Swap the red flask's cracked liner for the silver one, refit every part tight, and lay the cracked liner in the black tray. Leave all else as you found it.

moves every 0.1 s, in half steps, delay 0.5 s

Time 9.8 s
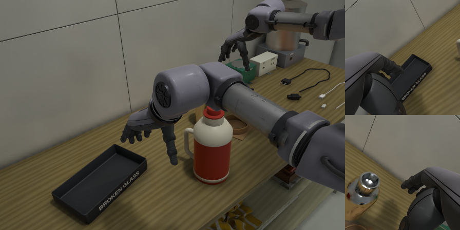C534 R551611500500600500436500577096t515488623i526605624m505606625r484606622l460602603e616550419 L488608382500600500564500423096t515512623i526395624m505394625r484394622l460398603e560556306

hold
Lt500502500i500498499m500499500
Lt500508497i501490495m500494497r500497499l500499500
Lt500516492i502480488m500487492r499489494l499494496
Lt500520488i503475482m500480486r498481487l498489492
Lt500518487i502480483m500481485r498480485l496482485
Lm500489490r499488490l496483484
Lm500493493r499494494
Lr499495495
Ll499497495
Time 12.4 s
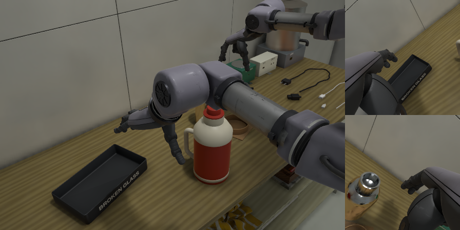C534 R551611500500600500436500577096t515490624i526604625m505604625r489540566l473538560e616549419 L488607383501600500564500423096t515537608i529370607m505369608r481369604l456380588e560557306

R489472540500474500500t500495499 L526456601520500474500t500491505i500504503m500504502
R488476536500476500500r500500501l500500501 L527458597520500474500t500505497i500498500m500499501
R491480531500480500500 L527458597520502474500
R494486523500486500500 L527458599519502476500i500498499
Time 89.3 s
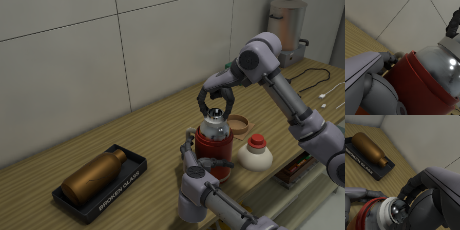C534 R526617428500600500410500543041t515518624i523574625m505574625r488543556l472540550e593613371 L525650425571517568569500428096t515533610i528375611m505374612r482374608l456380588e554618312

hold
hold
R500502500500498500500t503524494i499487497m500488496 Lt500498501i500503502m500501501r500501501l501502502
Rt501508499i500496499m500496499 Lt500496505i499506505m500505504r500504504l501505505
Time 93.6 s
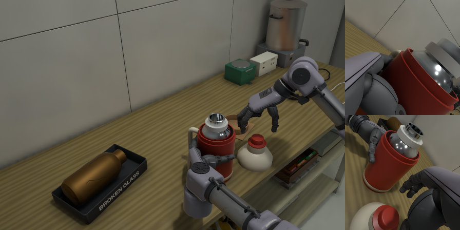C534 R563643443500600500400500509079t515500624i525593626m505594625r489540566l473538560e633630389 L528650428571517568569501428096t517511623i527388619m505389624r483389619l460396602e555616314

R500536500m500503500 Li500519505l500506503
R500524500i500501500 Li500520505l500506503
R500512500 Li500520505r500509503l500506503
Li500520505l500505502
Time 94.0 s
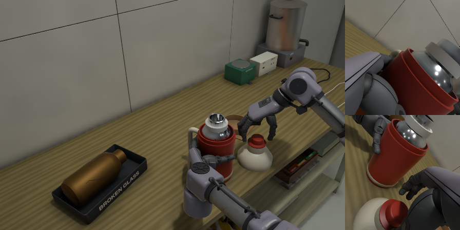C534 R563652443500600500400500509064t515509625i524588626m505588625r489540566l473538559e635633386 L528650428571517568569501428096t516511623i527388619m505389624r483389619l460395602e555616314

Li500520505l500505502
Lt497467501i500520505r501510503l499504502
Rt500503500i500496500m500497500 Li500520505l499504502
Rt500506500i499492500m500493500 Li500520505l499504502
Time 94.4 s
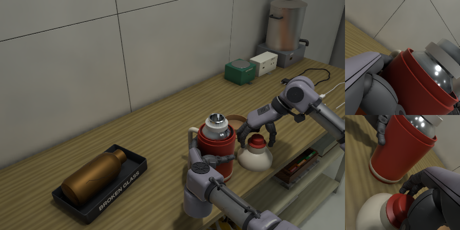C534 R563658443500600500400500509074t515503625i525591625m505591625r489540566l473538559e636634384 L528650428571517568569501428096t516511623i527388620m505389624r483389619l460396602e555616314

Rt500509500i499490500m500490500 Li500520505l499504502
Rt500511500i499490500m500489500 Li500520505l499504502
Rt500510500i499490500m500489500 Li500520505l499504502
Rt500499500i500499500m500499500 Lt497468501i500520505l499505502
Rt501516498i500493499m500494498r500500499l500500499 Li500520505l499505502
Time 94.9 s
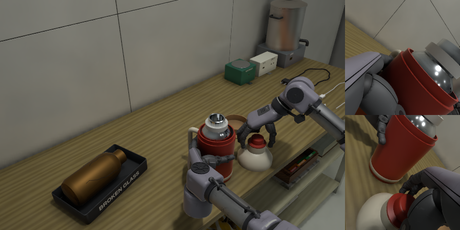C534 R563658443500600500400500509068t515505625i524587625m505588625r489540566l473538559e636634384 L528650428571517568569501428096t516511623i527388620m505389624r483389619l460396602e555616314

Rt502534493i499485498m500486496r500500497l500500497 Li500520505l499504502
Rt504546486i498478496m500479493 Li500520505r501511503l499504503
Rr500500497l500500498 Li500520505l499504503
R499490502t505546485i498474494m500476492r500500497l500500498 Li500520505l499505503
R499476502499500502500l500500498 Li500520505l500508504
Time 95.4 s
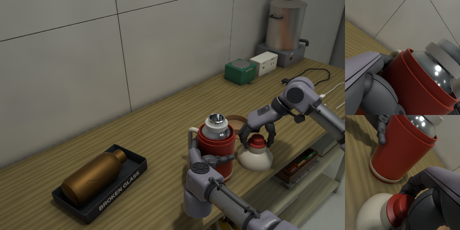C534 R563658443500600500400500509056t515509625i523580625m505580626r489540566l473538559e636634384 L528650428571517568569501428096t516511623i527388620m505389624r483389619l460396602e555616314

R498450501r500500497l500500498 Li500520505l500508504
R500420500501500502500 Li500520505l500507504
R498396499r500501497l500501498 Li500520505l500506503
R494388498501502504500 Li500520505l500507503
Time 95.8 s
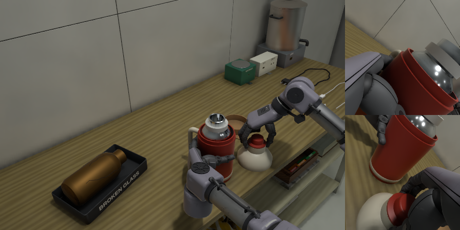C534 R563658443500600500400500509052t514513624i523580625m505580625r489540562l473538556e636635384 L528650428571517568569501428096t515511623i527389620m505389624r483389619l460396602e555616314

R488386497501502504500 Li500520505m500522502l500507504
R487386496501500504500r500501499l500501498 Li500520505l499506503
R485384494501500504500 Li500520505l499506503
R485386494 Li500520505l500507504
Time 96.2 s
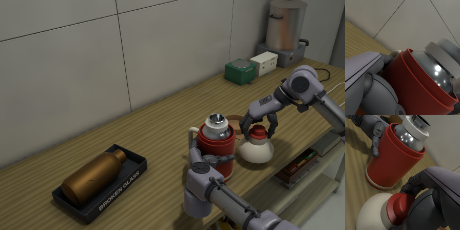C534 R563646443499600501400499509052t514513624i523580625m505579625r489541559l473538554e635633387 L528650428571517568569501428096t516511623i527389620m505390624r483389619l460396602e555616314

R477394492501500502500 Li500520505l499506503
R468408489501498502500 Li500520505r500511503l499507503
R451434480499492502500 Li500520505r500512503l500508504
R433466473500488500500 Li501520505r500512503l499506503
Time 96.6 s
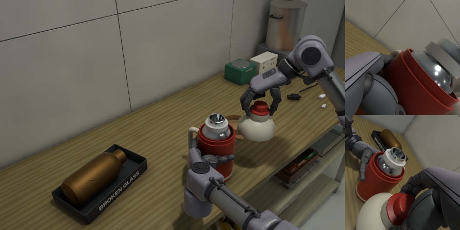C534 R561620442495600502401495510052t514513624i523580625m505579625r488542557l472539551e628623394 L528650428571517568569501428096t516511623i527389620m505390624r483389619l460396602e555616314

R416488466501484498500 Lt498468501i501520505r500512503l499505503
R410498465501484496500 Li501520505r500512503l499506503
R410500465501482496500 Li501520505r500512503l499507504
R412500465501480496500 Li501520505r500512503l499508504
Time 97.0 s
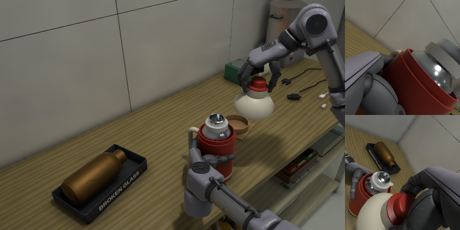C534 R556602440494600502401494509052t514513624i523580625m505579625r488542556l472539551e619615397 L528650428571517568569501428096t516511623i527389620m505390624r483389619l460396602e555616314

R431506473499476498500 Lt497468501i501520505r500512503l499507503
R463514486499470498500 Li501520505r500511503l499507504
R488524499501464498500t506545484r500501499l500501500 Li501520505r500512503l499506503
R498528501501460498500 Lt496468501i501520505r500512503l499506503
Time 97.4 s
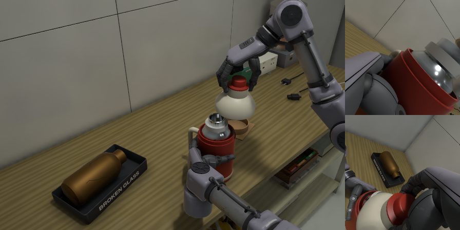C534 R539600434496600502400496498052t514513624i523580625m505579625r488542556l472539551e603608391 L528650428571517568569501428096t516511623i527389620m505390624r483389619l460396602e555616314

R499528502501460498500 Li501520505r500512503l499507503
R500528500501460498500 Li501520505r500512503l499506503
R500526500500462500500 Li501520505l499505503
R500528500498462499500 Li501520505l499505502
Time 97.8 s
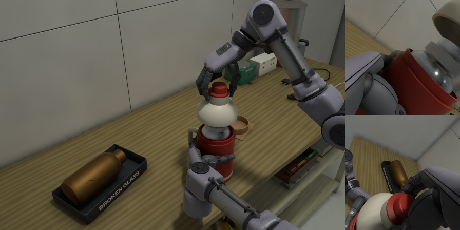C534 R528602429498600500402498479052t514513624i523580625m505579625r488542556l472539551e594600387 L528650428571517568569501428096t517511623i527389620m505390624r483390620l460397602e555616314

R499522502498470499500 Li501520505l499507503
R499514502500480500500 Li501520505l499507504
R500508500500488500500 Li501520505l499506503
Li501520505l499505503
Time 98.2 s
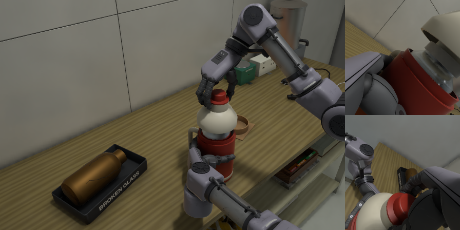C534 R528608429500600501412500452051t515513624i523580625m505579625r488543556l472540551e595596390 L528650428571517568569501428096t516511623i527389620m505390624r483390620l460397602e555616314

Lt495468501i501520505l499507503
Li501520505l499507504
Li501520505l499506503
R500502500500496500500 Li501520505m501521502l499506503
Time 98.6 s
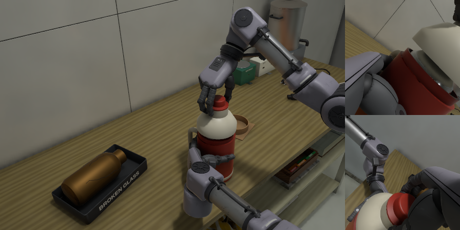C534 R528612429500600500424500435051t515513624i523580625m505579625r488543556l472540551e594591392 L528650428571517568569501428096t517511623i527389620m505390624r483390620l460397603e555616314

R500506500500488500500 Li501520505m501521502l499507503
R499508502500480500500 Li501520505m501521502l499507503
R499510502502474501500 Lt496467501i501520505m501521502l499506503
R499512502502470501500 Li502520505m501521502l499505502
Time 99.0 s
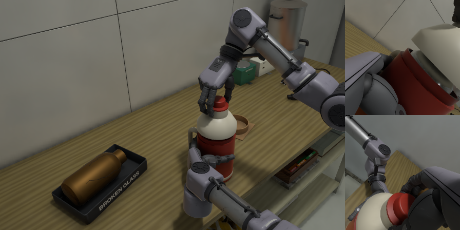C534 R528612429500600500424500435051t515513624i523580625m505579625r488543556l472540551e594591392 L528650428571517568569501428096t516511623i527389620m505390624r483390620l460397602e555616314

R498514499500472500500 L498500499i502520505m501521502l498505502
R498510499500476500500 Li502520505m501521502l499505502
R498508499500482500500 Li502520505m501521502l498504502
R498504499500490500500 Li502520505m501521502l498504502
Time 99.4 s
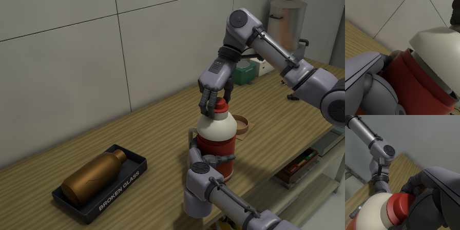C534 R528614429500600499431500428051t515513624i523580625m505579625r488543556l472540551e594588392 L528650428571517568569501428096t516511623i527389620m505390624r483390620l460397602e555616314

Li502520505m501521502l498505502
R499498502500506500500 Li502520505m501521502r500512504l498505502
R500500500500520500500 Li502520505m501521502r500512504l498505502
R500500500500532500500 Li502520505m501521502l498505502
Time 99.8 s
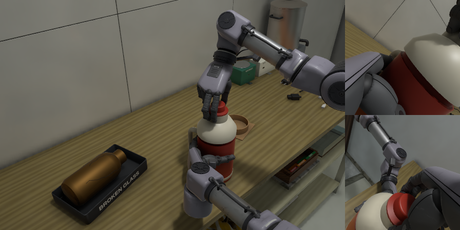C534 R528617429500600500447500415051t515513624i523580625m505579625r488543556l472540551e591575394 L528650428571517568569501428096t515511623i527389620m505390624r483389619l460396602e555616314

R500500500500542500500 Li502520505m501521502r501514504l498505502
R499500502500564500500 Li502520505m501521502r501514504l498505503
R500500500500586500500 Li502520505m501521502r501514504l498504503
R501500498500600500500 Li502520505m501521502r501514504l498505503
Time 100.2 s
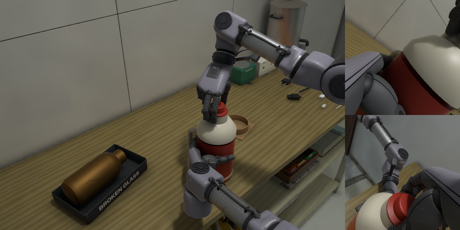C534 R527617429500600500445500416051t516513624i523580625m505579625r488543556l472540551e591574394 L528649428571517568569500428096t515511623i527389620m505390624r483389620l460396602e555616314

R501500498500604500500 Li502520505m501521502r501515504l498506503
R498500499500606500500 Lt497467501i502520505m501521502r501515504l499508504
R498500499500606500500 Li502520505m501521502r501515504l498507503
R498500499502606501500 Li502520505r501515504l498506503
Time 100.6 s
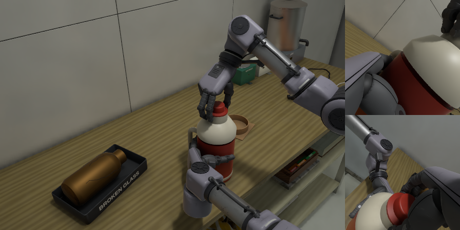C534 R527617429500600500419500442051t515513624i523580625m505579625r488543556l472540551e595593391 L528649428571517568569500427096t515511623i527389620m505390624r483389620l460396602e555616314

R498500499502604501500 Lt497467501i502520505m501521502r501515504l498506503
R498500499501604498500 Li502520505r501515504l498506503
R496500499501604498500 Li502520505r501515504l498507503
R496500499502604499500 Li502520505r501515504l498507503
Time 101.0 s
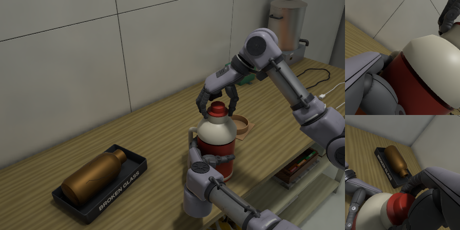C534 R528617429500600499401500511052t515513624i523580625m505579625r488543556l472540551e597610380 L528649428571517568569500427096t515511623i527389620m505390624r483389620l460397602e555616315

R496500499502604499500 Lt497467501i502520505m501521502r500515504l498506503
R498500499501604498500 Li502520505m501521502r500515504l498505502
R498500501501606498500 Li502520505m501521502r500515504l498505502
R496500499501604498500 Li502520505m501521502r500515504l498505502
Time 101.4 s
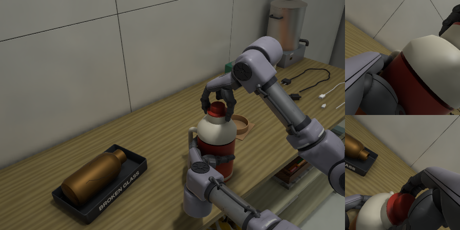C534 R528617429499600499441501581052t515513624i523580625m505579625r488543556l472540551e590613363 L528649428571517568569500427096t516511623i527389620m505390624r483390620l460397602e555616314

R496500499501600498500 Li502520505m501521502r500515504l497504502
R498500499499590498500 Li502520505m501521502r500515504l497504502
R500500500499570498500 Li502520505m501521502r500515504l497505502
R502500501498540499500 Li502520505m501521502r500515504l497505502
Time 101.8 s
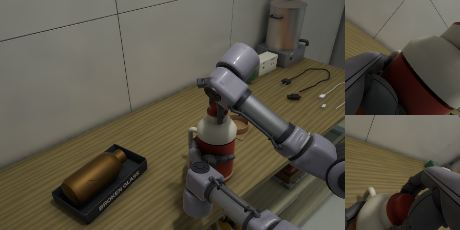C534 R528617429499600500502500600052t515513624i523580625m505579625r488543556l472540551e585608359 L528649428571517568569500427096t516511623i527389620m505390624r483390621l460397602e555616314

Li502520505m501521502r500514504l497505502
L500500500500500500500i502520505m501521502r500514504l497505502
Li502520505m501521502r500514503l497505502
R500500500t505535491i498480496m500482495 Li502520505m501521502r500514503l497505502
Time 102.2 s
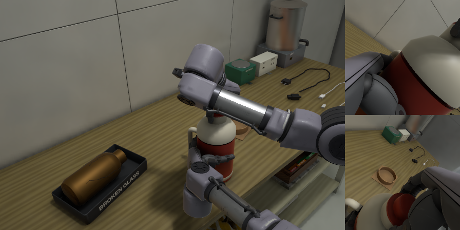C534 R527617429500600500563500578051t514513624i523580625m505579625r488543556l472540551e579590366 L528649428571517568569500428096t516511623i527389620m505390624r483390621l460397602e555616314

Rt502512499i499493499m500494499 Li502520505m501521502r500514503l497505502
R500500500500498500500t499500500i500501500m500500501 Li502520505m501521502r500514504l497505502
Rt499500500m500501500 L500500500i502520505m501521502r500514504l497505502
Rt500501500i500501500 Li502520505m501521502r500514504l497505502
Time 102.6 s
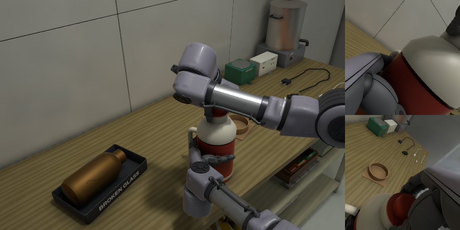C534 R528617429500600500571500570051t514513624i523580625m505579625r488543556l472540551e577581368 L528649428571517568569500427096t516511623i527389620m505390624r483390621l460397602e555616315

Rt500501500i500501500m500501500 Li503520505m501521502r500514504l497505502
R498500499500496500500t500498500i500503500m500503500 Li503520505m501521502r500514504l497505502
R498500499500476500500t500494499i501507500m500507499r500499503l500499502 Li503520505m501521502r500514504l497505502
R498500499500450500500t501492499i501509500m500510499r500497506l500499504 Li503520505m501521502r500514503l497505502
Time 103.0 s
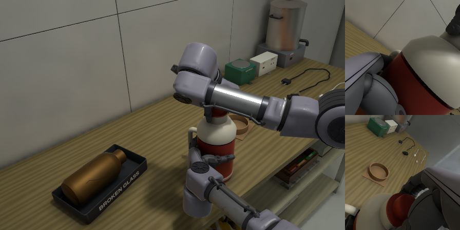C534 R528617429500600500571500571055t514510624i524581625m505580626r488543556l472540551e578582368 L528649428571517568569500427096t516511623i527389620m505390624r483390620l460397602e555616315

R500502500500424500500t501494500i501508500m500508500r500497507l500499504 Lt496467501i503520505m501521502r500513503l497505503
R502500501500406500500t501498501i500503500m500503501r500499506l500499505 Li503520505m501521502r500514503l497505503
R502500501500398500500m500499500r500500504l500499504 Li503520505m501521502r500514504l497505503
R502500501500396500500i500498500m500498500r500500503l500499503 Li503520505m501521502r500514504l497506502
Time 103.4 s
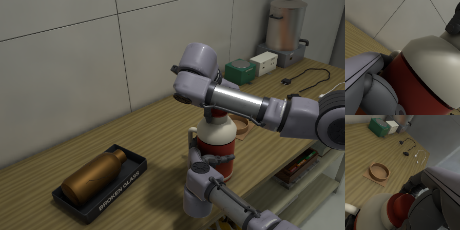C534 R527617429500600500566500575062t514508624i524585625m505584625r488543556l472540551e578585367 L528649428571517568569501428096t516511623i527389620m505390624r483389621l460397602e555616314

R500500500502396501500t500501500i500498500l500499502 Li503520505m501521502r500514503l497506503
R499498502502394501500 Li503520505m501521502r500514504l497506502
R499498502502396501500 Li503520505m501521502r500514504l497506502
R499498502500396500500 Li503520505m501521502r500513503l497505502
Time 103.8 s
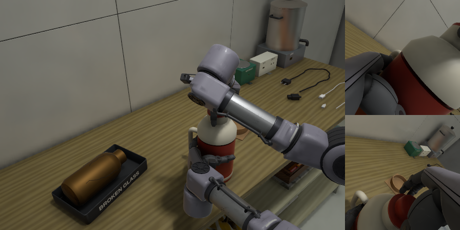C534 R527617429500600499511501599074t515503624i525592625m505591625r489540564l473538558e583604361 L528649428571517568569501427096t516511623i527389620m505390624r483389620l460396602e555616314

R500500500500396500500 Li503520505m501521502r500514504l497505503
R500498500500394500500 Lt497467501i503520505m501521502r500514504l497505503
R500498500498398499500 Li503520505m501521502r500514504l497506503
R499498502498398499500 Li503520505m501521502r500514503l497507503
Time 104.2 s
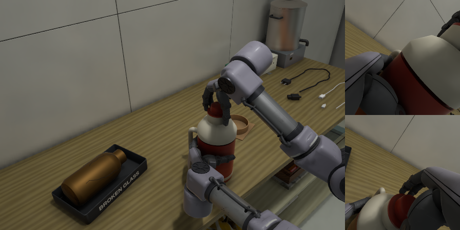C534 R527617429500600500449500586072t515504624i524590625m505590625r489540566l473537559e588611360 L528649428571518568569501427096t516511623i527389620m505390624r483389620l460397602e555616314

R501498502498396499500 Li503520505m501521502r500513503l497507503
R501498502498396499500 Li503520505m501521502r500514503l497506503
R500500500498398499500 Li503520505m501521502r500513503l496506502
R500500500498402499500 Li503520505m501521502r500513503l496506503
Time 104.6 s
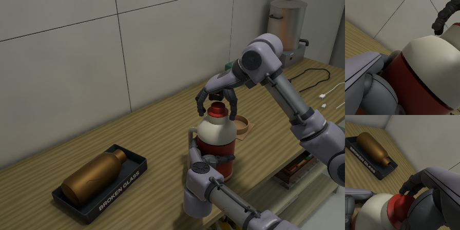C534 R527617429500600501402500521071t515504624i524590625m505590625r489540566l473537559e595612376 L528649428571518568569501428096t515511623i527389620m505390624r483389621l460396602e555616314

R500498500498424499500 Li503520505m501521502r500513503l496506503
R500496500498446501500 Li503520505m501521502r500513503l496506503
R500498500500458500500 Li503520505m501521502r500512503l497508503
R500500500500472500500 Lt498467501i503520505m501521502r500512503l497508503
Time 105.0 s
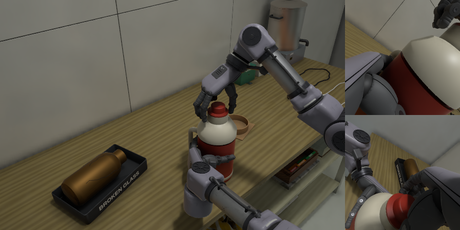C534 R527617429500600501414501450071t515504624i524590625m505590625r489540566l473537559e596599389 L528649428571518568569501428096t515511623i527389620m505390624r483389620l460397602e555616314

R500498500 Li503520505m501521502r500512503l496507503
Li503520505m501521502r500512503l496505502
Li503520505m501521502r500512503l496506502
Li503520505m501521502r500512503l496506502
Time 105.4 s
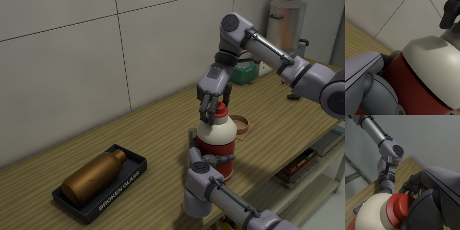C534 R527617429500600499441499419071t515504624i524590625m505590625r489540566l473537559e592583393 L528649428571518568569501428096t515511623i527389620m505390624r483389620l460396602e555616314

Li503520505m501521502r500512503l496506503
Rt500503500i500497500m500498500 Li503520505m501521502r500512503l496506503
R500500500500502500500t500506500i499494500m500494500 Li503520505m501521502r500512503l496506503
Rt500509500i499491500m500491500 Li503520505m501521502r500512503l496506503
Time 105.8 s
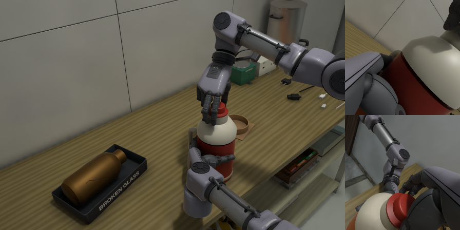C534 R528617429500600500449500414071t515504624i524590625m505590625r489540566l473537559e591572394 L528650428571517568569501427096t516511623i527389620m505390624r483389620l460397602e555616314

R500502500500502500500t500510500i499490500m500489500 Li503520505m501521502r500512503l496506503
Rt500511500i499490500m500489500 Li503520505m501521502r500512503l496506503
Rt500502500i500499500m500499500 Li503520505m501521502r500512503l496507503
R499500502500506500500t501520497i499491499m500492498r500500498l500500498 Li503520505m501521502r500512503l496507503
R499500502500522500500t503537491i499483497m500484495r500500497 Li503520505m501521502r500512503l496507503
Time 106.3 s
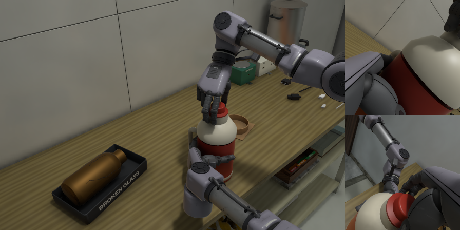C534 R528617429500600500448500415063t515508624i524586625m505586625r489540566l473537559e591573394 L528649428571517568569501427096t516511623i527389620m505390624r483389620l460397602e555616314

R500500500500536500500t504545486i498477495m500479493r500500497l500500497 Li503520505m501521502r500512503l496506502
R501500498500554500500r500500497 Li503520505m501521502r500512503l496506502
R500500500500576500500t506545485i498475495m500476493r500500497l500500498 Li503520505m501521502r500512503l495506502
R500502500500594500500r500500497l500500498 Li503520505m501521502r500512503l495506502
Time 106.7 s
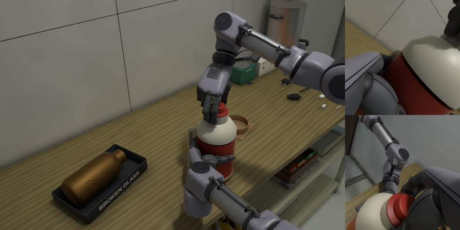C534 R527617429500600500447500415054t515512624i524581626m505580626r489540565l473537559e591575394 L528649428571518568569501427096t516511623i527389620m505390624r483389620l460397602e555616314

R498502499500602500500m500476492r500500497l500500498 Li504520505m501521502r500512503l495506503
R498502499500604500500 Li504520505m501521502r500512503l495506503
R498502499500604500500t507546484r500501498l500501498 Li504521505m501521502r500512503l495506503
R498502499500604500500 Li504521505m501521502r500512503l495506502
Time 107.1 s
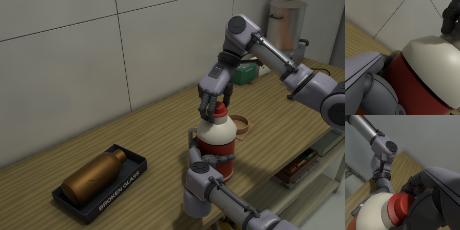C534 R528617429500600500424500435051t513514624i524580625m505580625r489540562l473537556e594590392 L528649428572517568569500427096t516511623i527389620m505390624r483389620l460397602e555616315

R498502499502606501500 Li504520505m501521502r500512503l495506502
R498502501502604499500r500501498l500501498 Li504520505m501522502r500512503l495506502
R498500501502606499500 Li504520505m501522502r500512503l495506503
R498500501501604498500 Li504521505m501522502r500512503l495506503
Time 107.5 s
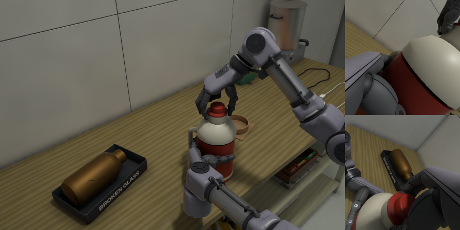C534 R528617429500600499400500509051t514514624i523580625m505580625r488540558l473538554e596611379 L528649428572517568569500427096t516511623i527389620m505390624r483389620l460397602e555616314

R498502499502604499500 Li504521505m501521502r500512503l495506503
R498502499502602499500 Li504521505m501521502r500512503l495506502
R498500499501602498500 Li504520505m501522502r500512503l495506502
R498500501501604498500 Li504520505m501522502r500512503l495506502
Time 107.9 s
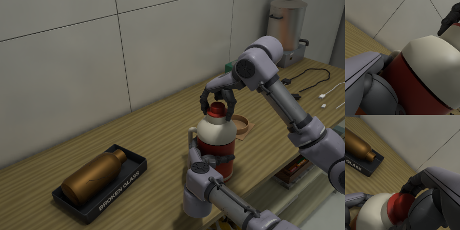C534 R528617429500600499426500567051t514514624i523580625m505580625r488542556l473539552e592614367 L528649428571517568569501427096t516511623i527389620m505390624r483389620l460397602e555616314

R498502501501606498500 Li504521505m501522502r500512503l495505502
R498500501501598498500 Lt497467501i504521505m501522502r500512503l495505502
R498500501501580498500 Li504521505m501522502r500512503l495505502
R500500500501558498500 Li504521505m501522502r500512503l495505503
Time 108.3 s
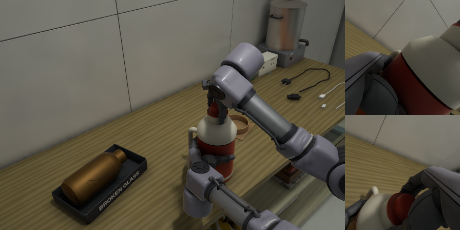C534 R528618429499600499490501600051t514514624i523580625m505580625r488542556l472539551e586609359 L528649428571517568569501427096t516511623i527389620m505390624r483389620l460397602e555616314

R502500501501530498500 Li504521505m501522502r500512503l495505502
Li504521505m501522502r499512503l495506502
Rt508546484r500501500l500501500 Li504521505m501522502r499512503l495506502
R500500500 Li504521505m501522502r499512503l495505502
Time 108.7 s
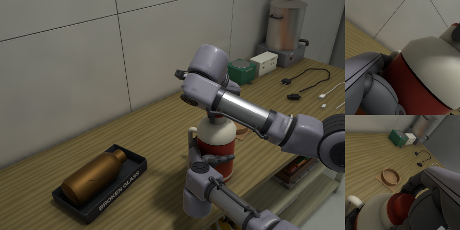C534 R527618429499600500557500582051t514514624i523580625m505580625r488542556l472539551e580594364 L528649428571517568569500427096t516511623i527389620m505390624r483389620l460397602e555616314

Rt504527495i499486498m500487497 Li504521505m501522502r499512503l495505502
R500500500500498500500t499503500i500499500m500499500r500499500l500499500 Li504521505m501522502r499512503l495505502
Rt499500500i500501500m500501500 Li504521505m501522502r499512503l495505502
R500502500500498500500t499500500 Li504521505m501522502r499512503l495505502
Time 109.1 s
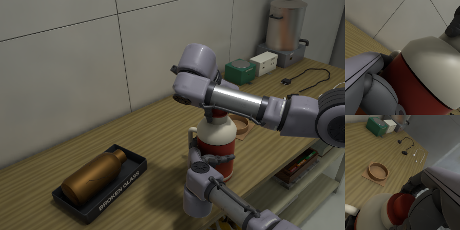C534 R528618429500600501572500570051t514514624i523580625m505580625r488542556l472539551e577581368 L528649428572517568569500427096t516511623i527389620m505390624r483389620l460397602e555616315

Rt499500500i500501500m500501500 Li504521505m501522502r499512503l495505502
Rm500501500 Li504521505m501522502r499512503l495505502
R498500499500488500500t500497499i500504500m500504500 Li504521505m501522502r499512503l495505502
R498500501500466500500t500493499i501507500m500509500r500499505l500499504 Lt496467501i504521505m501522502r499512503l495505502
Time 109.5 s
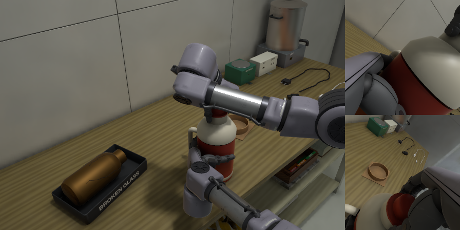C534 R528618429500600500571500570054t514512625i524581625m505581625r488542556l472539551e578582368 L528649428571517568569500427096t516511623i527389620m505390624r483389620l460397602e555616315

R498500499500440500500t501491500i501510500m500512500r500499506l500499505 Li504521505m501522502r499512503l495505502
R501500498500416500500t501495500m500507500r500500507l500500506 Li504520505m501522502r499512503l495505502
R502502499500402500500i500502500m500501500r500499505l500499505 Li504520505m501522502r499512503l495505503
R502500501500398500500t500501500i500499500m500498500r500499504 Li504520505m501522502r499512503l495506503
